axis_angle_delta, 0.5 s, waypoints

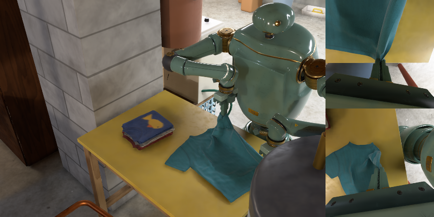R 332 -45 146, 0 -1 -100, -100 2 0, 3. L 396 266 72, 0 -1 -100, -99 17 0, 4. Base. Camera 1382 776 1098, -52 -63 -58, -75 66 -3

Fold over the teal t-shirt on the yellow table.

right position: 0.0 0.0 0.0; rotation: 0.04 1.00 0.08 0.4; gripper: 0.0
left position: -0.1 0.0 -0.2; rotation: 0.10 0.99 -0.13 0.4; gripper: 0.0
